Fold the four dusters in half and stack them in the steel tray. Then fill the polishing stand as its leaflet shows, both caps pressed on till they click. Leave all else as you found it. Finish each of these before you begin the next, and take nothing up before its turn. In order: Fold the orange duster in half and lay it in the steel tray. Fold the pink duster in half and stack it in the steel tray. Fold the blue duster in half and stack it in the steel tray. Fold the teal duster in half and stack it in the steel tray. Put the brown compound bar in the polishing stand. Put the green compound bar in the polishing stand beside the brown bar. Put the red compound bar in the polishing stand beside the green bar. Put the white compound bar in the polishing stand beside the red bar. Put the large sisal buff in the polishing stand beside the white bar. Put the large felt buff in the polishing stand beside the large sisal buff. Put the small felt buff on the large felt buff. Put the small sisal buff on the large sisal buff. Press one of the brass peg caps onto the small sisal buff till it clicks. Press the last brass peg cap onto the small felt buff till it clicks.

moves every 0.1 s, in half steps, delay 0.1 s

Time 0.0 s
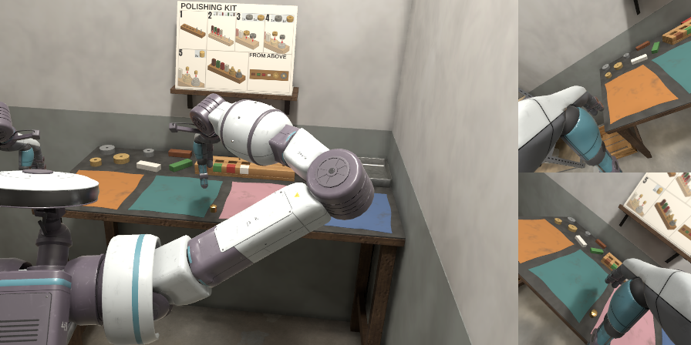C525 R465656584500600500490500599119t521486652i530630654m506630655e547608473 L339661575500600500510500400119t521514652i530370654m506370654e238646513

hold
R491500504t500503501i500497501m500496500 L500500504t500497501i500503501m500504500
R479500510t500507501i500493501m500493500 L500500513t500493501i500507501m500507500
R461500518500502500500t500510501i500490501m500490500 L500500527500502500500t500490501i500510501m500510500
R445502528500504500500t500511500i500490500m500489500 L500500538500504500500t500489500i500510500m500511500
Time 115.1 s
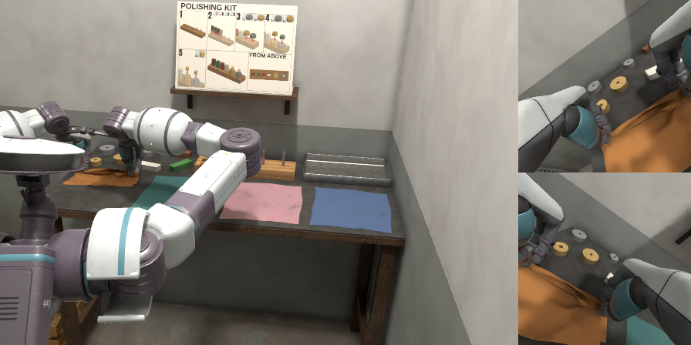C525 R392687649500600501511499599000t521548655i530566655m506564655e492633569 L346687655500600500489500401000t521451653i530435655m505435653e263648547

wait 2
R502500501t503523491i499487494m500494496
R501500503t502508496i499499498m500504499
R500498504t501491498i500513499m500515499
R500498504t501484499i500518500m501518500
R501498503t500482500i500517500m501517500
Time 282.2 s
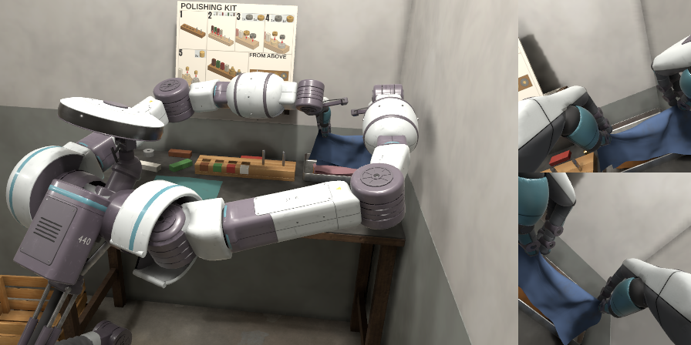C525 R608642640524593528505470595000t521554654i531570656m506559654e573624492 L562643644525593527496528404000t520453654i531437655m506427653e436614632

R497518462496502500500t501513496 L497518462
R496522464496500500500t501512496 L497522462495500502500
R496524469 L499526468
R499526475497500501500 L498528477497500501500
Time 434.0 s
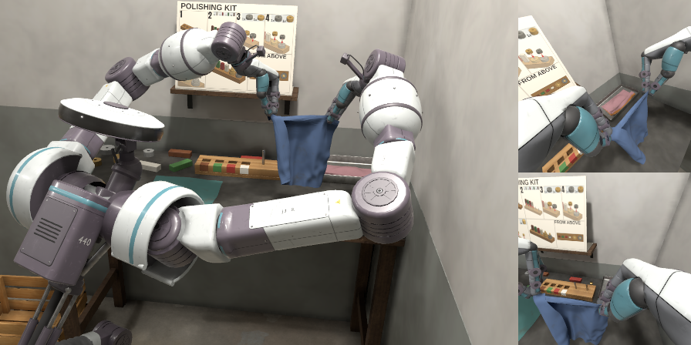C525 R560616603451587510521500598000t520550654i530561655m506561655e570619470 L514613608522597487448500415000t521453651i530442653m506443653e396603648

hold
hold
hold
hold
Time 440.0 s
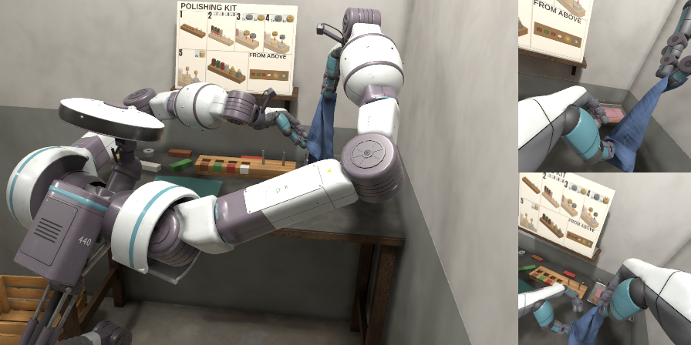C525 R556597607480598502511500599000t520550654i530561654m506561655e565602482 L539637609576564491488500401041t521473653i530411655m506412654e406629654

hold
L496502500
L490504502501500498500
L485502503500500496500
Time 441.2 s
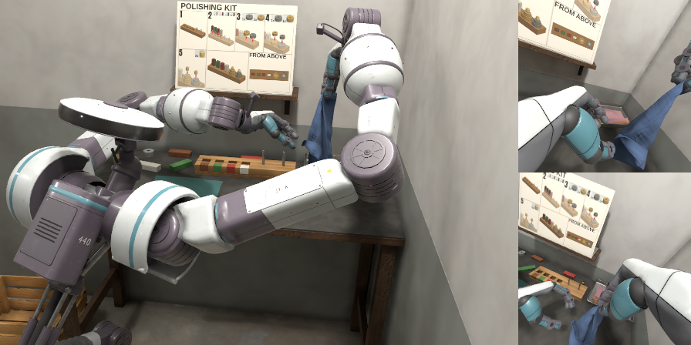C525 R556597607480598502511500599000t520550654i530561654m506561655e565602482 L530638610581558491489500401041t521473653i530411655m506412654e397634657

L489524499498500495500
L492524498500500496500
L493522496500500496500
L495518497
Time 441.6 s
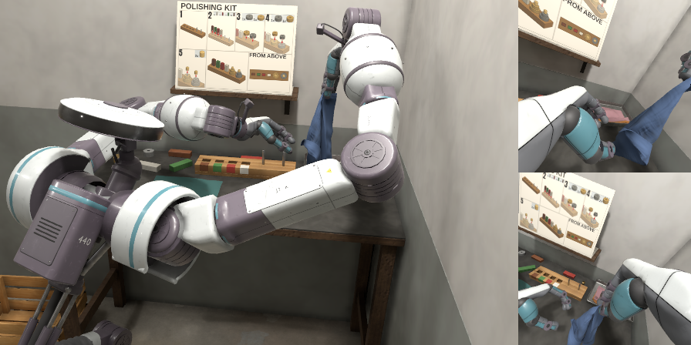C525 R556597607480598502511500599000t520550654i530561654m506561655e565602482 L528643610583554491489500401041t521473653i530411655m506412654e395638659

L496514498499500497500e495504502
L498508499e498498499
L500502500
hold
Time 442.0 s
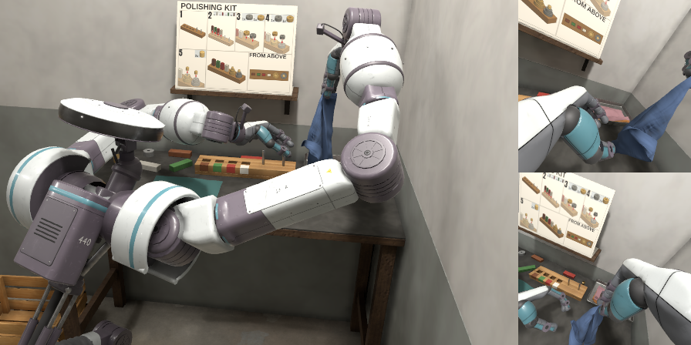C525 R556597607480598502511500599000t520550654i530561654m506561655e565602482 L527645609584553491489500401041t521473653i530411655m506412654e394640659

hold
hold
hold
hold
L502496501
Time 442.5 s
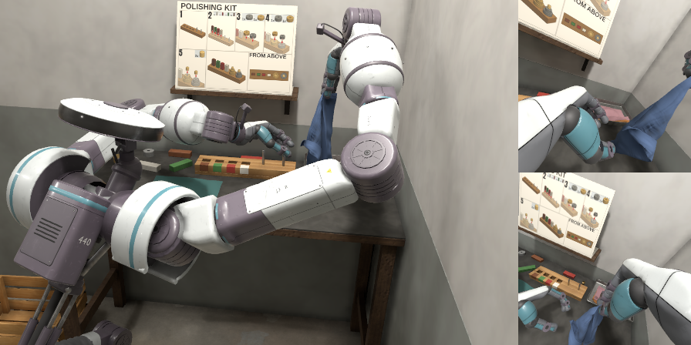C525 R556597607480598502511500599000t520550654i530561654m506561655e565602482 L528645609584553490489500401041t521473653i530411655m506412654e394640659

L504490502500502500500
L506486501501504503500
L508482502501506503500
L511480501501506503500
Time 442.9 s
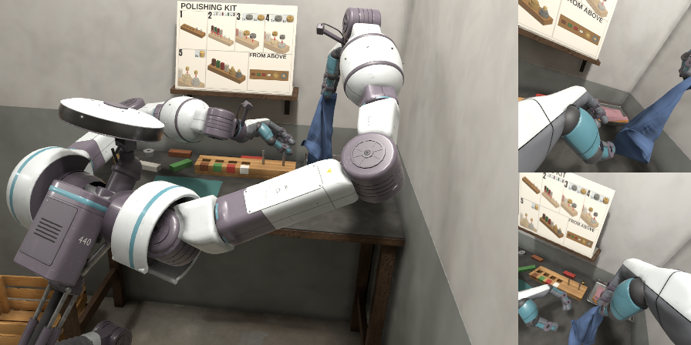C525 R556597607480598502511500599000t520550654i530561654m506561655e565602482 L529643609584554489487500401041t521473653i530411655m506412654e394640659

L513480502501508503500
L514482498499508502500
L515486501499508502500
L518492500501508503500e503494499
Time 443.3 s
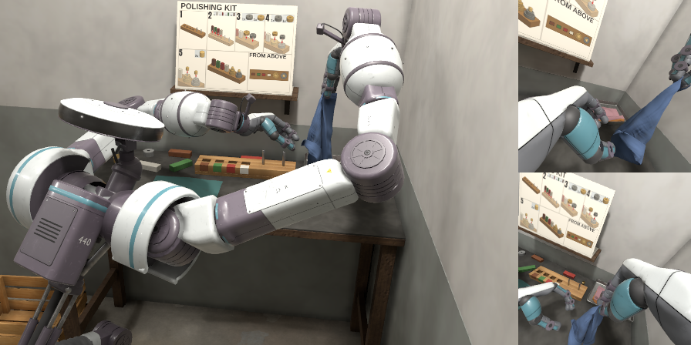C525 R556597607480598502511500599000t520550654i530561654m506561655e565602482 L531639609582555484481500402041t521473653i530411655m506412654e394638659

L519498498501508503500e503494499
L519500498502506501500e505496498
L520502497500506500500
L520502497499506502500
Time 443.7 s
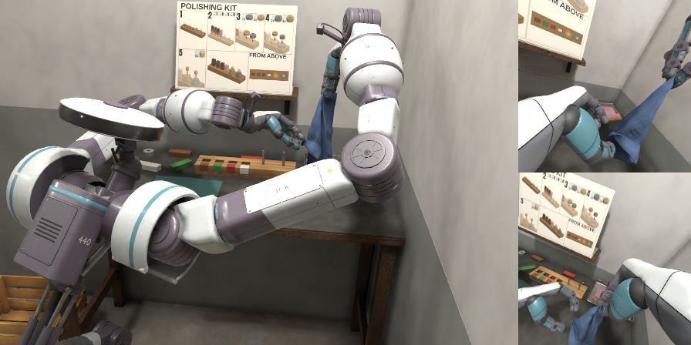C525 R556597607480598502511500599000t520550654i530561654m506561655e565602482 L535638609580557481476501403041t521473653i530411655m506412654e395637658

L519502498499506502500
L514500498
L508500497500502500500
L504500497
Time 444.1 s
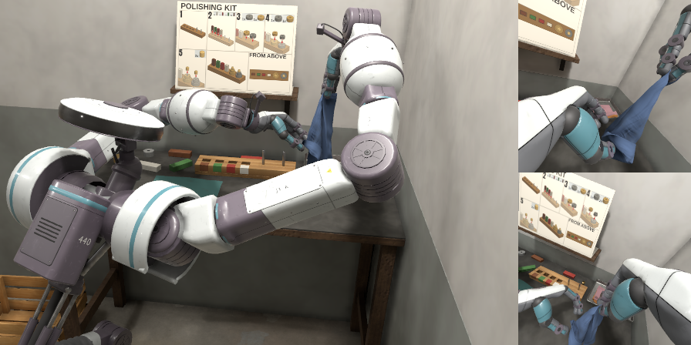C525 R556597607480598502511500599000t520550654i530561654m506561655e565602482 L539639608579558477473500404041t521473653i530411655m506412654e398638658

hold
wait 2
Lt500495500i500504500m500503500
Lt500494500i500506500m500504500
Lt500494500i500506500m500504500
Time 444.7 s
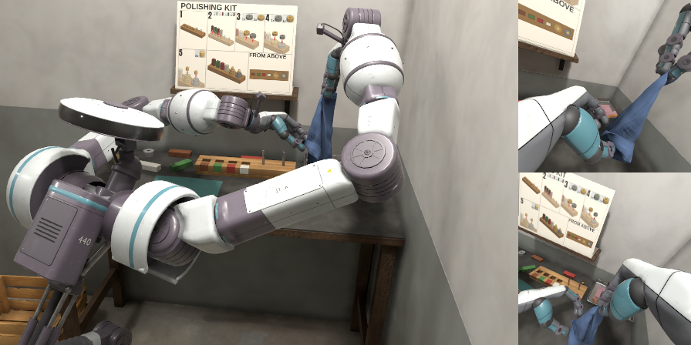C525 R556597607480598502511500599000t520550654i530561654m506561655e565602482 L539639608579558477472500404037t521471653i530413655m506413654e398638658

Lt500495500i500506500m500504500
Lt500496500i500506500m500504500
Lt500496500i500506500m500504500
Lt500496500i500506500m500504500
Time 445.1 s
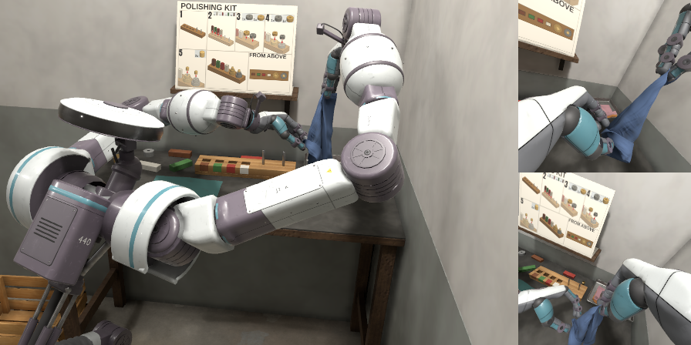C525 R556597607480598502511500599000t520550654i530561654m506561655e565602482 L539639608579557477472500404025t522465653i530421655m506418654e398638658

Lt500496500i500506500m500504500
Lt500496500i500506500m500504501
Lt500495500i500506500m500504501
Lt500495500i500507500m500505500
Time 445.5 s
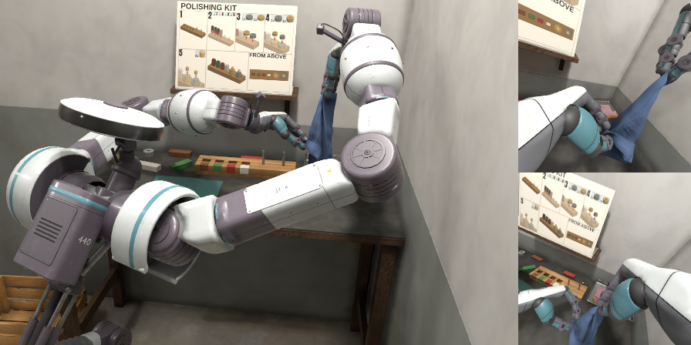C525 R556597607480598502511500599000t520550654i530561654m506561655e565602482 L539639608579557477472500404014t522460653i530428655m506423655e398638658

Lt500495500i500507500m500506500
Lt500495500i500507500m500506500
Lt499495500i500507499m500506500
Lt499495500m500506500
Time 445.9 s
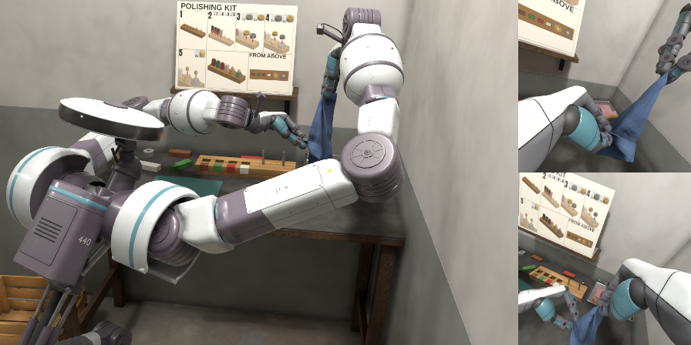C525 R556597607480598502511500599000t520550654i530561654m506561655e565602482 L539639608579557477472500404002t522454654i530435656m506430655e398638658

Lt500494500m500506500
Lt500498499m500506499
Lt501493498i500506498m500502499
Lt502485495i499512496m500504498
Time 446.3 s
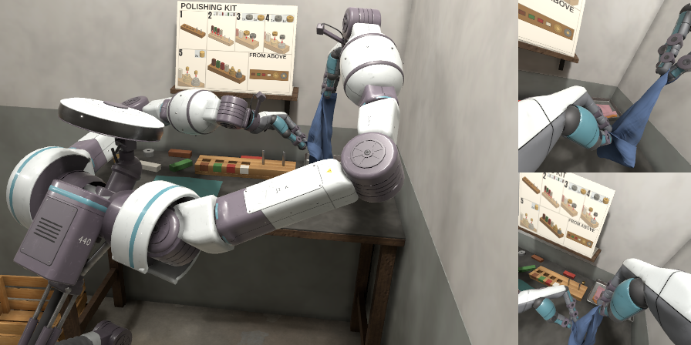C525 R556597607480598502511500599000t520550654i530561654m506561655e565602482 L539639608579557477472500404000t521454654i530435655m506437655e398638658

Lt503476492i499516494m501505497
Lt503474491i499518493m501506497
hold
hold
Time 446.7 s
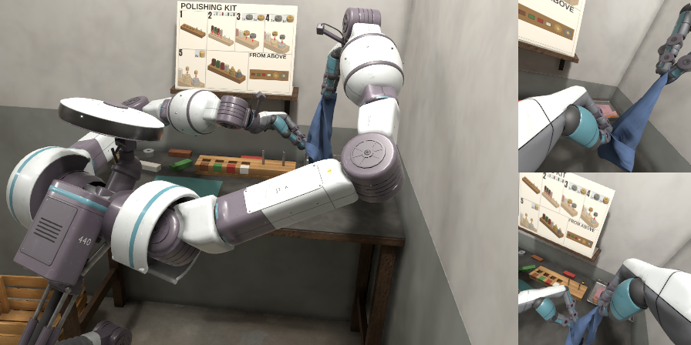C525 R556597607480598502511500599000t520550654i530561654m506561655e565602482 L539639608579557477472500404000t520449653i532437655m506440653e398638658

hold
hold
hold
hold
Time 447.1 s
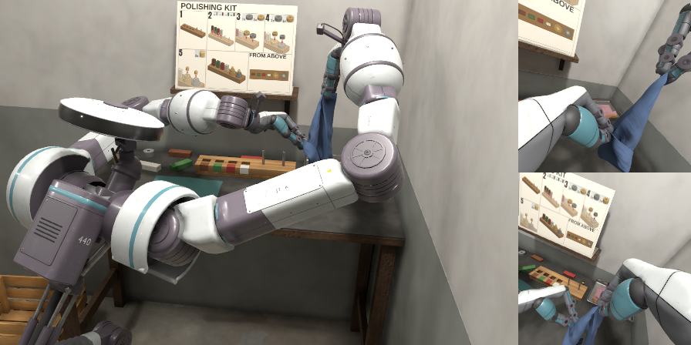C525 R556597607480598502511500599000t520550654i530561654m506561655e565602482 L539639608579557477472500404000t520449653i533438655m506440653e398638658

hold
hold
hold
hold
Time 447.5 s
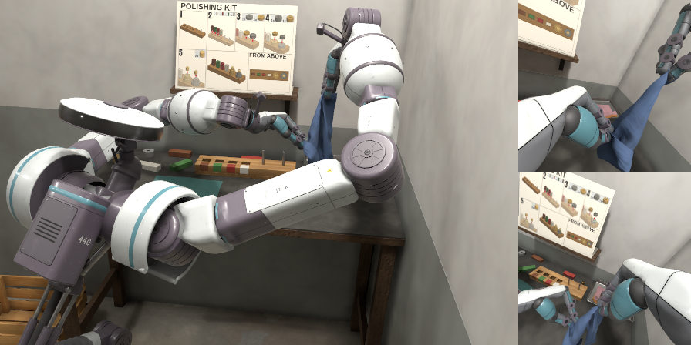C525 R556597607480598502511500599000t520550654i530561654m506561655e565602482 L539639608579557477472500404000t520449653i533438655m506440653e398638658

hold
hold
hold
hold
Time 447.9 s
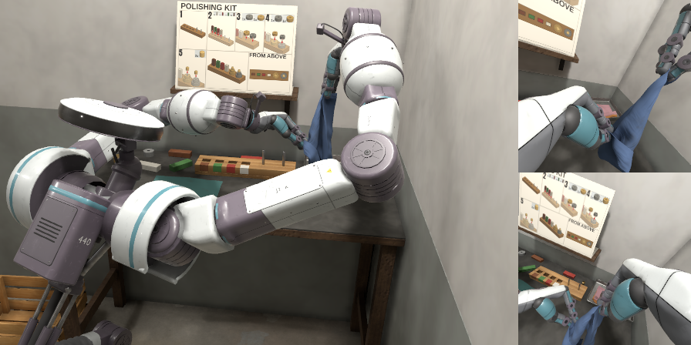C525 R556597607480598502511500599000t520550654i530561654m506561655e565602482 L539639608579557477472500404000t520449653i533438655m506440653e398638658

hold
L497498501501502503500
R500502500 L492498503502504505500
R502504501501500503500 L485494503504504506500
R502508501 L479492502504506509500e479476502
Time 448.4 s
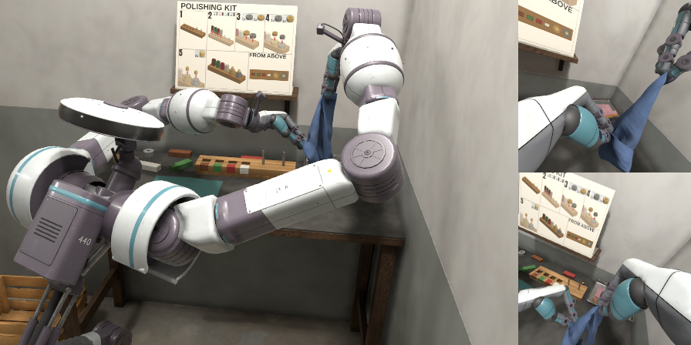C525 R556597607480598502511500599000t520550654i530561654m506561655e565602482 L538639608577559477471500404000t520449653i533438655m506440653e397637658

R504508500501500503500 L476490503504508513500
R504508500500500504500 L476490503503508515500
R504510500 L477486506503508515500
R505512498501498503500 L478486504505508516500
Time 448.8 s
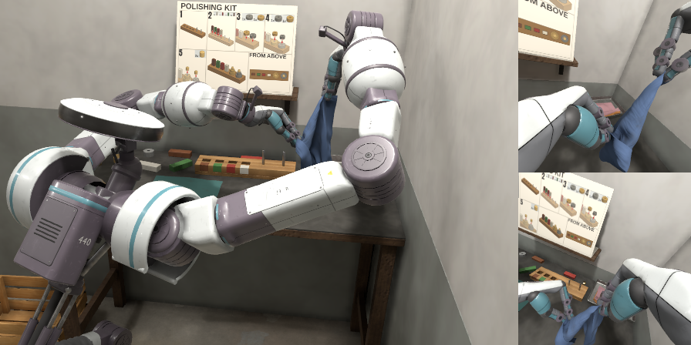C525 R557599607477597503511500599000t520550654i530561654m506561655e565604482 L533637609571566475466500406000t520449653i533438655m506439653e393632658

R507512499 L479484502508508515500
R508512497500496500500 L482484500508510515500
R509514500500496500500 L483482502507510517500
R509514500500496500500 L483480502507508517500e492464494
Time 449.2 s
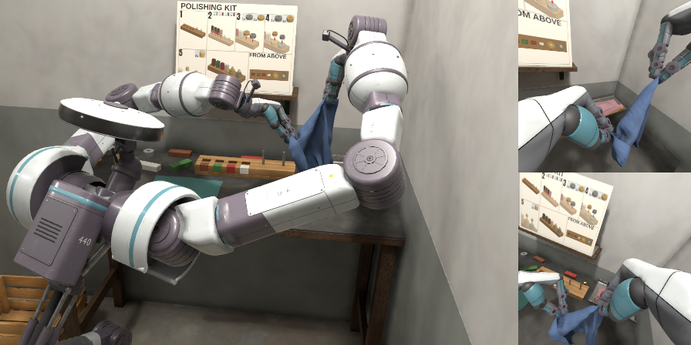C525 R558602607476597503509500600000t520550654i530561654m506561655e566606481 L528634609561575474460501408000t520449653i533438655m506439653e390626658

R510516498500496500500 L484478501508508515500e495462493
R510514498500494500500 L484476501508508515500e498466490
R512514499 L486476502507508517500e501466489
R513518500500496500500 L487478503507510517500
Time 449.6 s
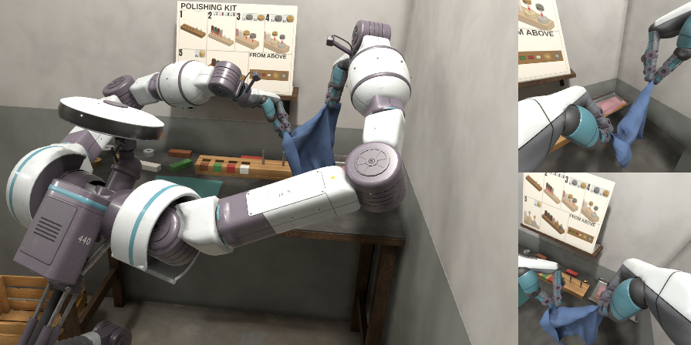C525 R560605607476597502506499600000t520550654i530561654m506561655e567607481 L524630610550583475454501411000t520449653i533438655m506439653e389619656

R513516500500496500500 L490478502508508515500
R512512499500496500500 L493478501507506513500
R508510497 L494484499504506509500
R505508498500498500500 L496488500504504506500
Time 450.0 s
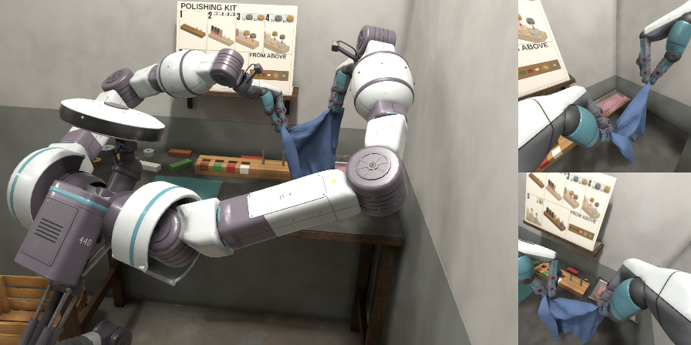C525 R563608607476597501503500600000t520550654i530561654m506561655e568609481 L521626610539589477449501414000t520449653i533438655m506439653e390613654

hold
R502500501
hold
hold
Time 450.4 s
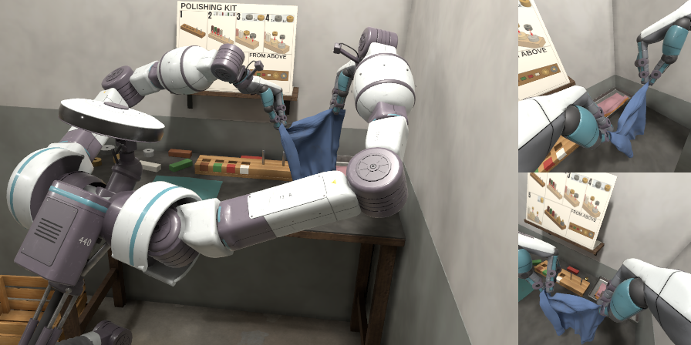C525 R564609607476597501502500600000t520550654i530561654m506561655e568610481 L521624610536591478448500415000t520449653i533438655m506439653e390611653

R500500500
hold
hold
hold
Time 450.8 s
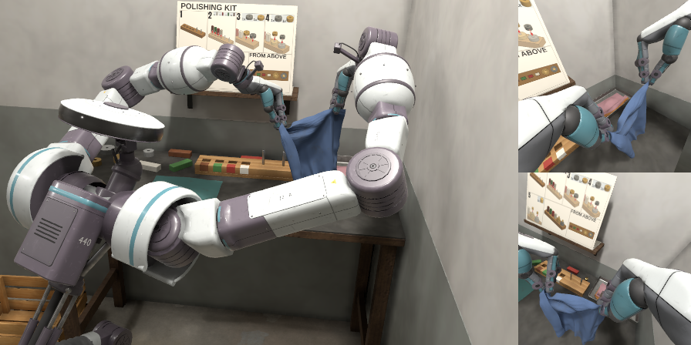C525 R564609607476597501502500600000t520550654i530561654m506561655e568610481 L521624610536591478448500415000t520449653i533438655m506439653e390611653

hold
hold
hold
hold
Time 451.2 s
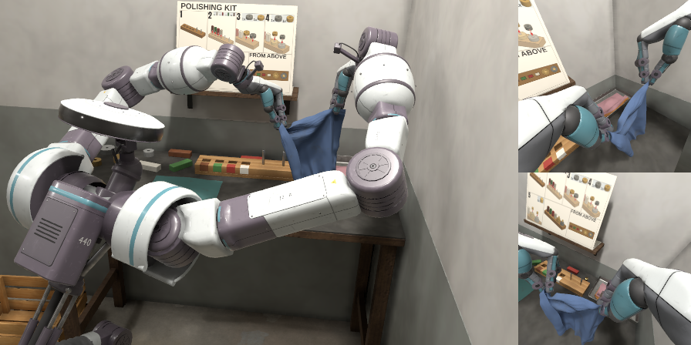C525 R564609607476597501502500600000t520550654i530561654m506561655e568610481 L521624610536591478448500415000t520449653i533438655m506439653e390612653

hold
hold
hold
hold
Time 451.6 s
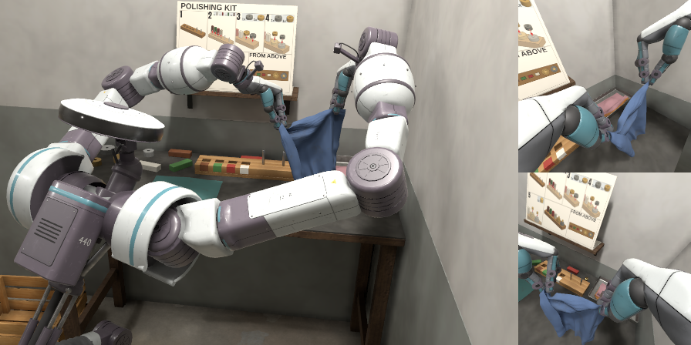C525 R564609607476597501502500600000t520550654i530561654m506561655e568610481 L521624610536591478448500415000t520449653i533438655m506439653e390612653

hold
hold
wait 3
R500500500500498500500 L501498498500504500500
R502500501500496500500 L501496498502508501500
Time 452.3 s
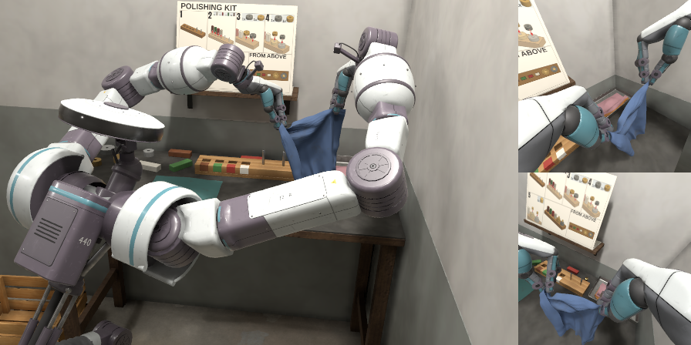C525 R564609607476597501502500600000t520550654i530561654m506561655e568610481 L521624610536591478448500415000t520449653i533438655m506439653e390612653

R503500504501494498500 L502496496503510504500
R503502504499494497500 L503496495504514505500
R503502504499492497500 L504494493505518503500
R504502505501490498500 L502492492505522503500
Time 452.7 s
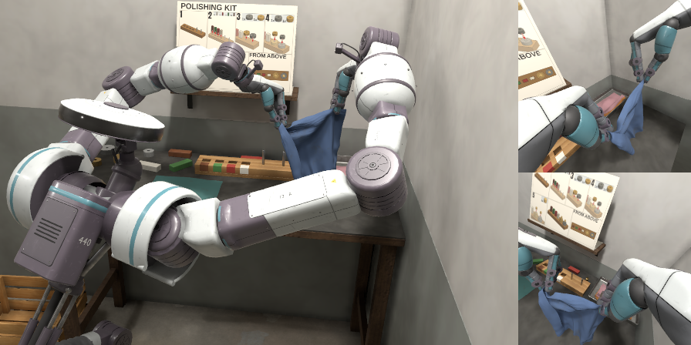C525 R564609607476597500499500600000t519550654i530561654m506561655e568610482 L521624610533592478441501419000t520448653i533438655m506439653e391612653

R504502506502490496500 L502492492506522505500e500498500
R504502506500490496500 L504492493506522505500e503498499
R503500504499490497500 L505492491507522504500e507502499
R504502505501490498500 L503496490504522505500t504479492e507504499
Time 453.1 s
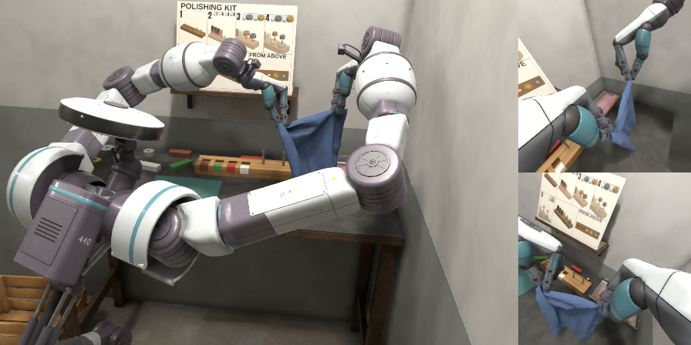C525 R565610608479598499491499600000t519550653i530561654m506561655e568609484 L521622608526594477429503430000t520448653i533438655m506439653e392612653

R504502506501490498500 L505494491504522505500
R504502506499490497500 L505494491507522504500
R502500505500490496500 L503492490507522504500
R500500504502490496500 L503492490504520505500
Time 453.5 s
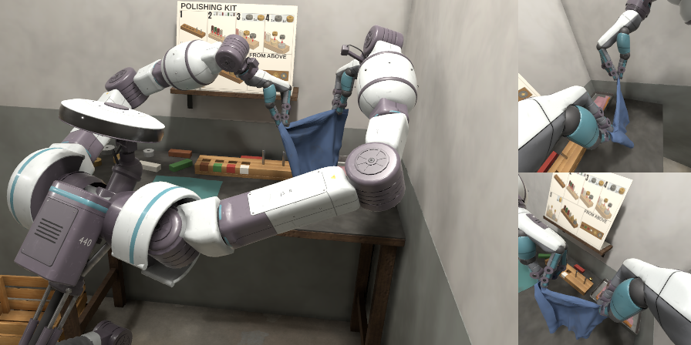C525 R566610609480598497484499599000t519550653i530561654m506561655e568609487 L522621606519596478418503443000t520448653i533438655m506439653e394613653

R502500505501490498500 L505492491504520505500
R504502506499490497500 L505496489507522504500
R501502507499490497500 L505496489507522504500
R499500506501488498500 L504496488504522505500
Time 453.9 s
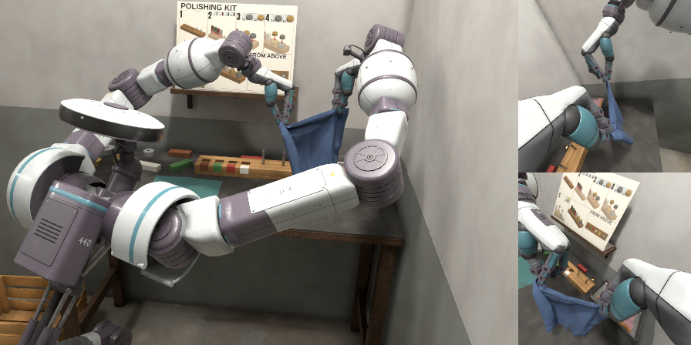C525 R566610610483598496477500597000t519550653i530561654m506562655e568609490 L522620604513597480410503457000t520448653i533438655m506439653e397613652

R500500504502488496500 L504494488504522505500
R502500505502490496500 L505496491506522505500e514494494
R501500507499490497500e500500518 L504496488506522505500
R499500506499490497500 L504496488505522503500
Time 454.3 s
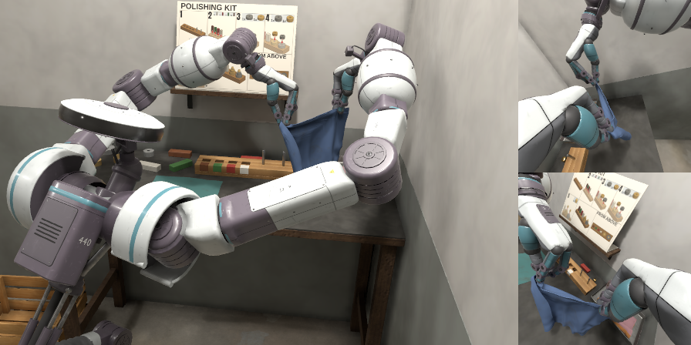C525 R567610612485599496469499595000t519550653i530561654m506562655e567608492 L523619602506598483404501472000t519448653i533438655m506439653e400613651

R501504507499490497500 L505498491505520503500
R500498509502490496500 L505496489506520501500
R499500506502488496500 L503496486507522499500
R498500504502488496500 L503496486508522497500
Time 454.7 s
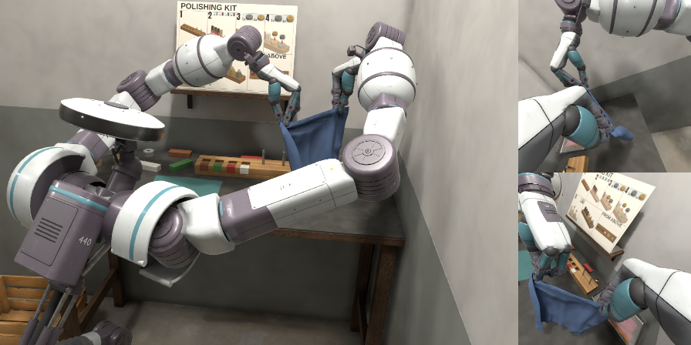C525 R567611613488599495462500592000t519550653i530561654m506562655e567608496 L524618600502599487401500488000t519448653i533438655m506439653e404614650

R499500506501488498500 L504496488508522497500
R499500506503488499500 L504498488507522499500
R498500508504488497500 L505498487507522499500
R496500507502488496500 L506498485508522497500e509498496
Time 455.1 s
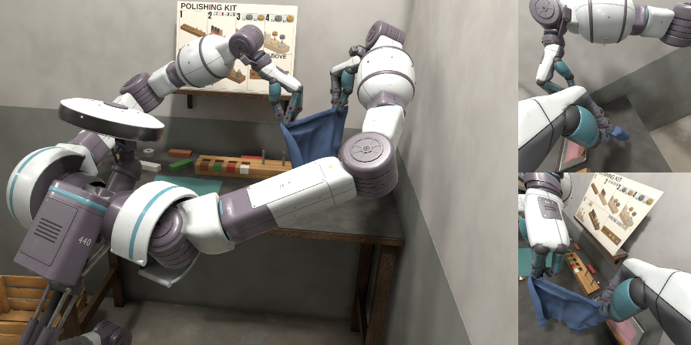C525 R566611614490599495454499589000t519550653i530561654m506562655e567608499 L524617597502600493400502505000t519448653i533438655m506439653e407615650

R496500507502488496500 L505496487508520497500e509498496
R496500507502488496500 L504496488507520499500
R496498507502488496500 L505498487507522499500
R496500507502488496500 L506500485506522496500
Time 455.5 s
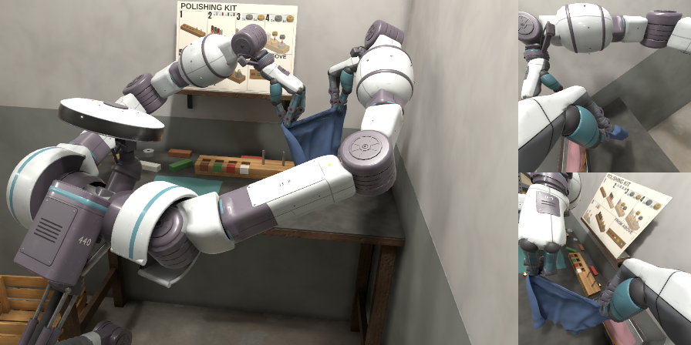C525 R566610616493600496446499584000t519550653i530561654m506562655e567608501 L526616594503600498402503520000t519448653i533438655m506439653e409615648

R495500509502488496500 L505498487506522496500
R494500508501488498500 L505498487507522499500
R494500508501488498500 L506498485507522499500
R495500506502488496500 L506498485508522497500
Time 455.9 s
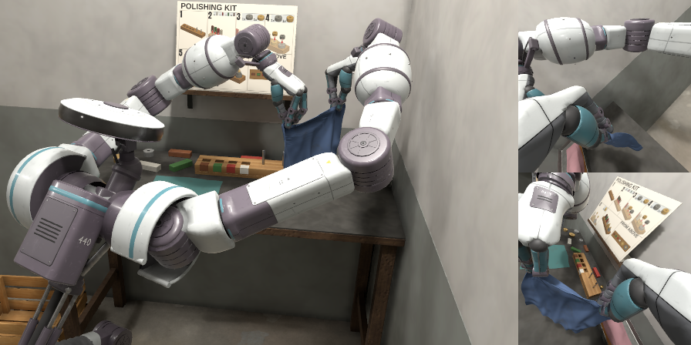C525 R565610618495600497439500579000t519550653i530561654m506562655e566607505 L527616592505600503407503537000t519448653i533438655m506439653e413617647

R494500508504488497500 L506498485508520497500
R494500508504488497500 L505498487508520497500e513498493
R494500508502488496500 L506500485507522499500e515500492
R492500507502490496500 L506500485507522499500e518502491
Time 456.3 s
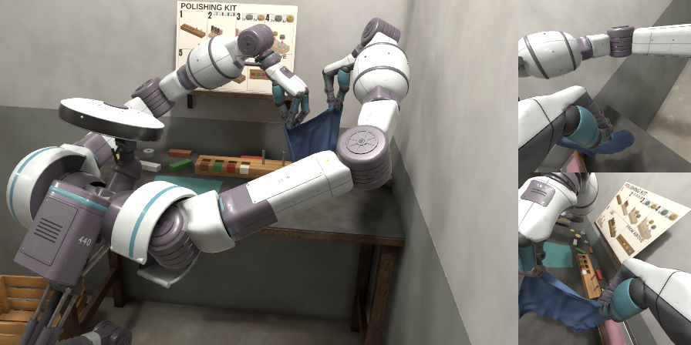C525 R564611619498600499432499573000t519550653i530561654m506562655e566607507 L528616589508599508414502551000t519447653i533438655m506438653e417618646

R492500507501490498500 L505500487507520499500e518502491
R495500506501490498500 L504498488505516498500e512504495
R496498507501492498500 L503498490504512497500e506500496
L501500494503508499500e509500496
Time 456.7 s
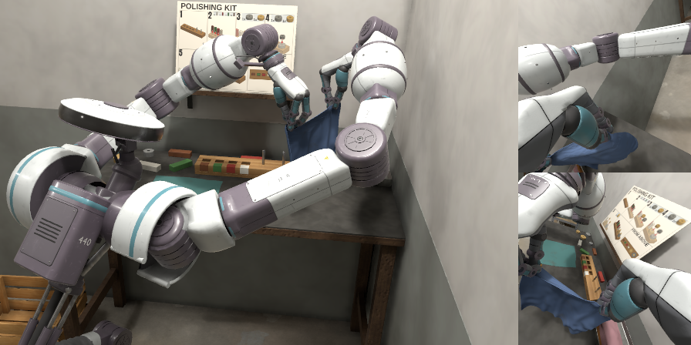C525 R562610621500600500427500568000t519550653i530561654m506562655e565607510 L529615586510599512422501563000t519447653i533438655m506438653e420618644

R499500502500498500500 L500500496502504501500
R500502500
hold
hold
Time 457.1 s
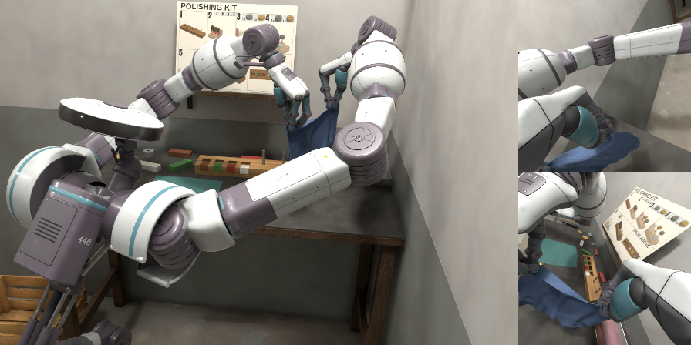C525 R562611621500600500425500566000t519550653i530561654m506562655e565607511 L529615585511599513425500566000t519447653i533439655m506438653e421618644

hold
hold
hold
hold
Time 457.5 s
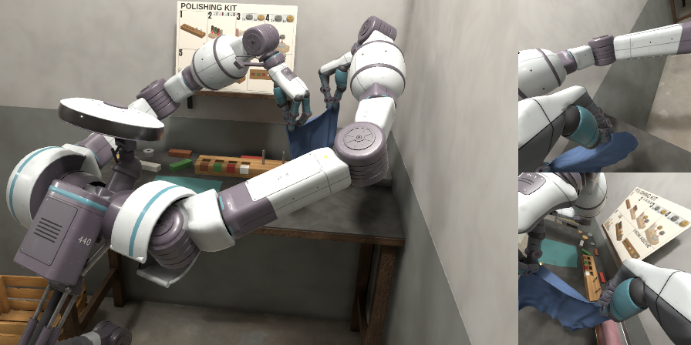C525 R562611621500600500425500566000t519550653i530561654m506562655e565607511 L529615585511599513425500566000t519447653i533439655m506438653e421618644

hold
hold
hold
hold
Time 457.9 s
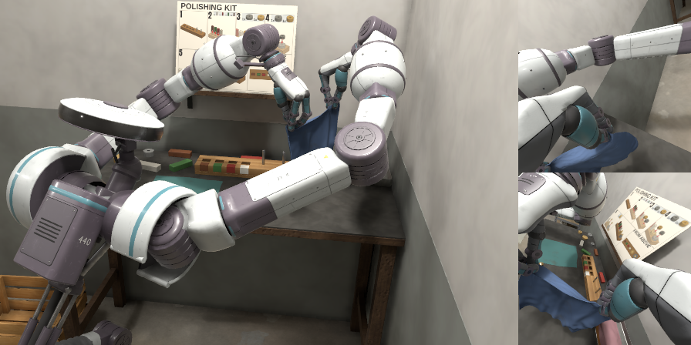C525 R562611621500600500425500566000t519550653i530561654m506562655e565607511 L529615585511599513425500566000t519447653i533439655m506438653e421618644

hold
hold
hold
hold
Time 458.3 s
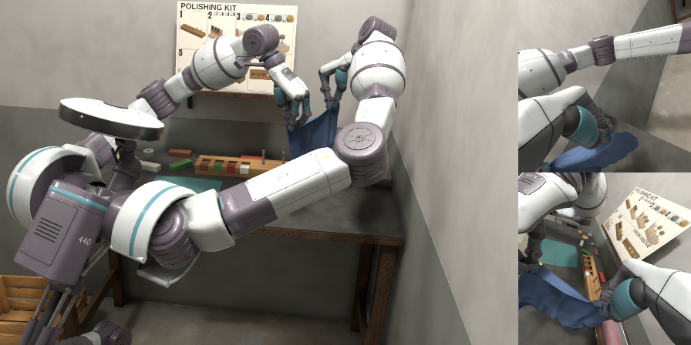C525 R562611621500600500425500566000t519550653i530561654m506562655e565607511 L529615585511599513425500566000t519447653i533439655m506438653e421618644

hold
hold
hold
hold
